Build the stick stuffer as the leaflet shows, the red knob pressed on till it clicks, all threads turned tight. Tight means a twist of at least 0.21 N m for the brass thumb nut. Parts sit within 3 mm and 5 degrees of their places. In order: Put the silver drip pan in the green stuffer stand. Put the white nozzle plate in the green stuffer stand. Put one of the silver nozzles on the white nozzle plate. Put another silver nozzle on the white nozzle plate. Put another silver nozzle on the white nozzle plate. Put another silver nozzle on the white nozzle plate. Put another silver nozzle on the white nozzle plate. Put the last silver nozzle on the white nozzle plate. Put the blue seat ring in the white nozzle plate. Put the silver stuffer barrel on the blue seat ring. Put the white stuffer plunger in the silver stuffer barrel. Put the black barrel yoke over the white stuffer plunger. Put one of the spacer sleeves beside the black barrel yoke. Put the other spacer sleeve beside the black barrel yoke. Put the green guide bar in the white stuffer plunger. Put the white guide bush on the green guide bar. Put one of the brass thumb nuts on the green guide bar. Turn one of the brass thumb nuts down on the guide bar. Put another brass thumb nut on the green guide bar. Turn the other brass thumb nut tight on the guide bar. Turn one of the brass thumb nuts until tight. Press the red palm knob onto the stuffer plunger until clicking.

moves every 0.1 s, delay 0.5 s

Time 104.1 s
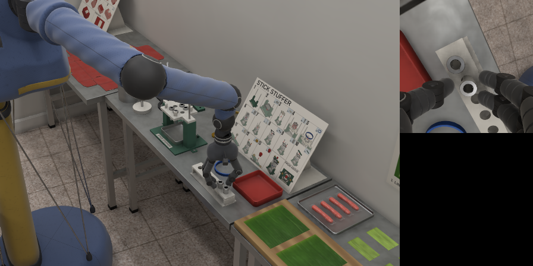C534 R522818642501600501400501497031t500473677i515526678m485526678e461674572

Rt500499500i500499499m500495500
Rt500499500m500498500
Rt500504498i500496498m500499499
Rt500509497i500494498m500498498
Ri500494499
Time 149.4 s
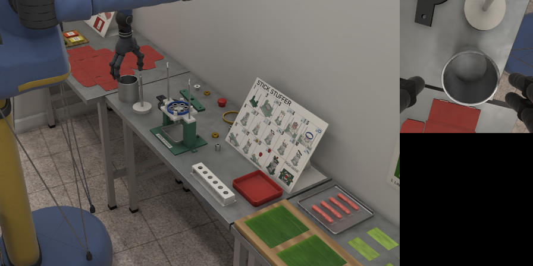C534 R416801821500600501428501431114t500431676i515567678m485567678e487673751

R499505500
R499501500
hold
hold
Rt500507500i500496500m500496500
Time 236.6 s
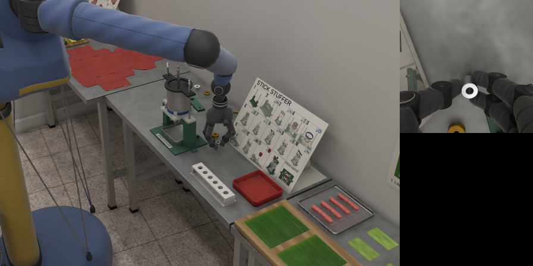C534 R521824715500600501403501477008t500484676i515515678m485515677e499679626

R495450526e504477513
R494451526500501501500e504477516
R490452526e504478518
R487453527e503478517
R484454527
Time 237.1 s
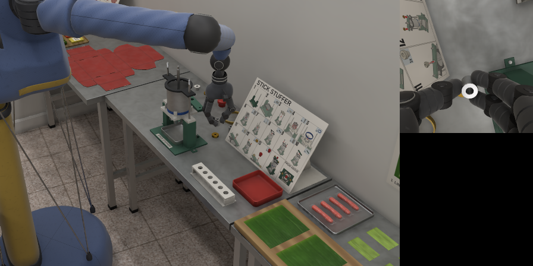C534 R519800724501600502403501477008t500484676i515515677m485515677e499667627

R480455526499501500500
R475457525e501470520
R469461524e498461521
R464464522e496459520
R458468519e495463519
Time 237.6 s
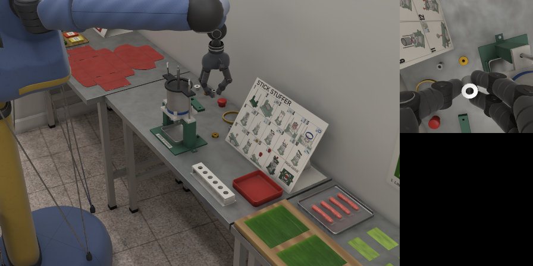C534 R515774737500600502403501477008t500484675i515515677m485515677e501654634

R455472516e496472516
R452478513e497481514
R451483510e498487513
R452487508
R460491506
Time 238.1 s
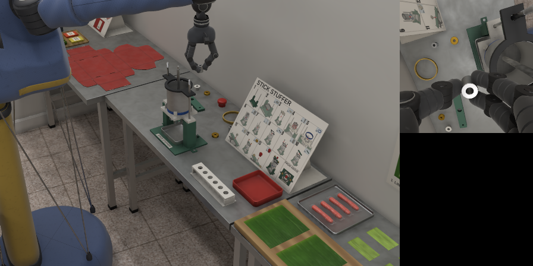C534 R499754750501600501402501478008t500484675i515515677m485515677e500636645

R471496504
R483499503
R492500501
hold
hold
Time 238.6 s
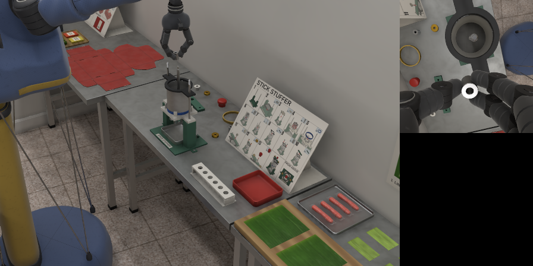C534 R474744755501600501402501478008t500484675i515515677m485515677e498624655

hold
hold
R498504501500501502500
R497510501499501503500
R498511501499500502500
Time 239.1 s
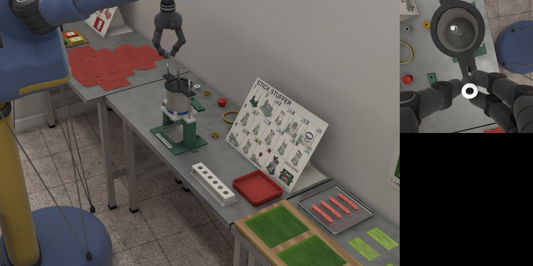C534 R468744755500600501402500478008t500484675i515515677m485515677e499624657

R498509501
R498509501e502506499
R498510501e502506501
R498512501
R499514500
R499509500
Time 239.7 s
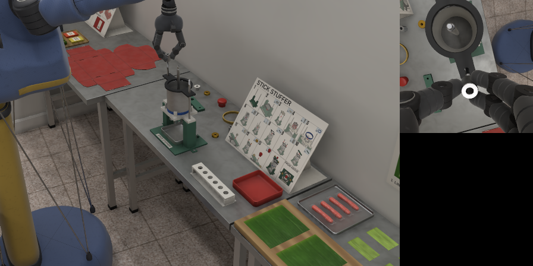C534 R468748756497600500402497479008t500484675i515515677m485515677e500627658

hold
R498498501
hold
R498499501
R499505501
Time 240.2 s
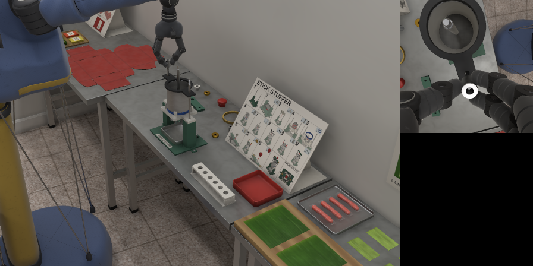C534 R468755756497600500402497479008t500484675i515515677m485515677e501630660

R499511501
R498514501
R498514501
R499511501
R498507501
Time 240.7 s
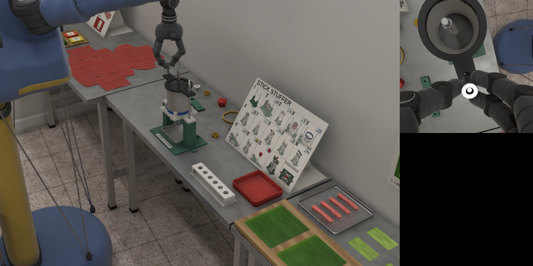C534 R468755756497600500402497479008t500484675i515515677m485515677e502631660

R498503501
hold
hold
Rt500506498i500494498m500495499
Rt500502499i500498499m500498499
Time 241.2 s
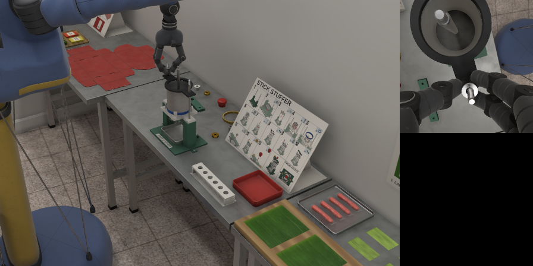C534 R468763756497600500402497479008t500484675i515515677m485515677e503636662

Rt500499500i500501500m500501500
Rt500498500i500502500m500502500
Rt500497500i500503500m500503500
R498499500t500496500i500504500m500504500
Rt500492500i500508500m500508500
Rt500493501i500508500m500507501
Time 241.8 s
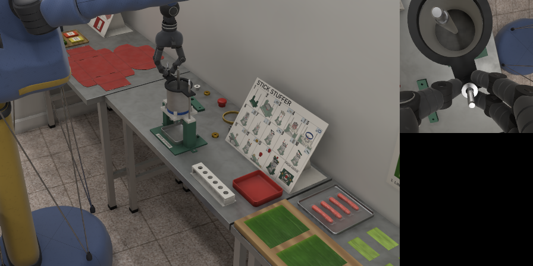C534 R468764756497600500402497479009t500484676i515516678m485515677e503637662

Rt500495501i500505500m500506501
hold
Rt500498500
Rt500499500
hold
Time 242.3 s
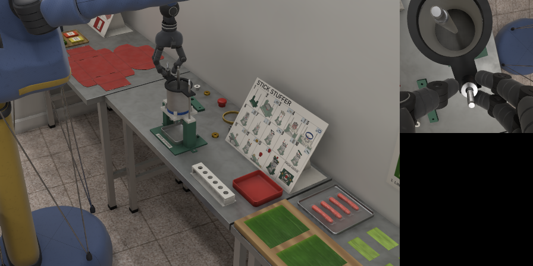C534 R468764756497600500402497479023t500477676i515523678m485521677e503637662

hold
R499488501t500499500i500501500m500502500e497490497
R499476501
R499465501500499500500m500501500
R503462500500498500500
R513468501500497500500
R524480501499497501500
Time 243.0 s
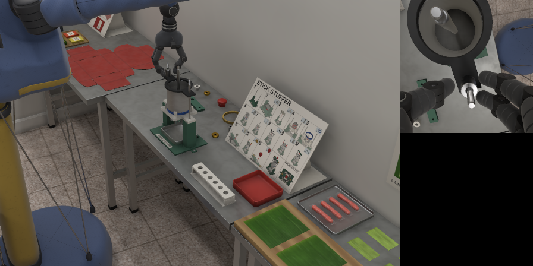C534 R468763756497600500402497479030t500473677i515526678m485526678e503637662

R537497502499497500500e499500491
R545511501500496500500e501508493
R547522499500495499500e504515494
R545527497500495499500e505518497
R542532496500494498500
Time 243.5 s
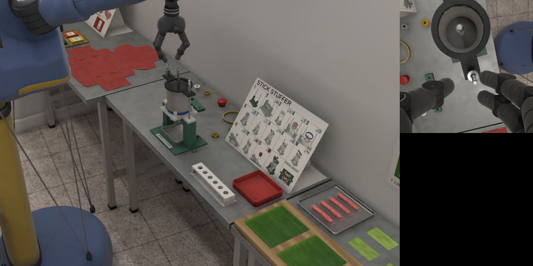C534 R472747756497600501403497475032t500472677i515527678m485527678e500627657

R540535496501494498500
R538538496501494498500
R536540495501494498500
R533543495501494498500e506524504
R530544494501494498500
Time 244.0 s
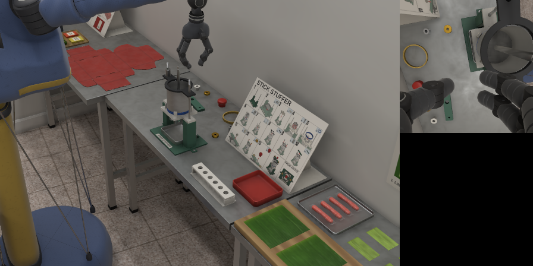C534 R497756756496600500406496467032t500472677i515527678m485527678e501631655

R527546494501494498500
R525548494501494498500
R523549494501494498500e505530510
R520549495501495498500e504528509
R516548495501496498500
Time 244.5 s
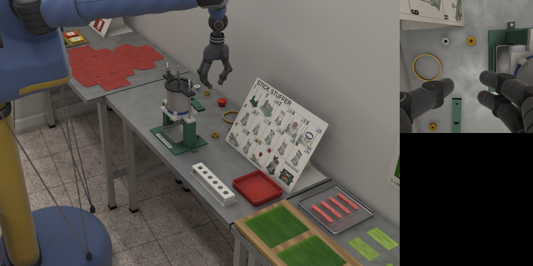C534 R517778753497600500410498457032t500472677i515527678m485527678e504643656

R512545495501497498500
R507533496501497498500
R503521498e501529496
R500510500e500523494
Re501512498
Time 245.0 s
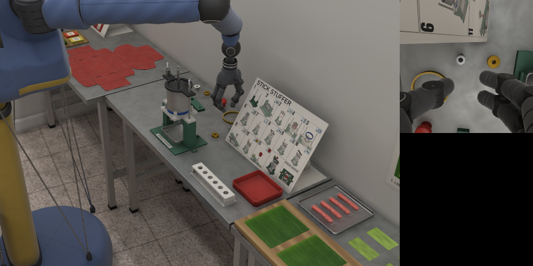C534 R530805750498600501415499448033t500472677i515527678m485527678e507657661

hold
hold
hold
hold
R499505499
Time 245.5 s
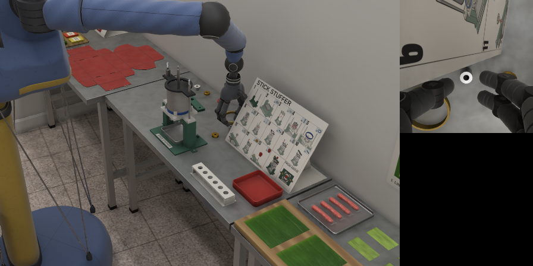C534 R534818749500600502417501445033t500472677i515527678m485527678e507671661

R499512499
R499518499499500500500
R500519500
R500515501
R498509501
R499503500
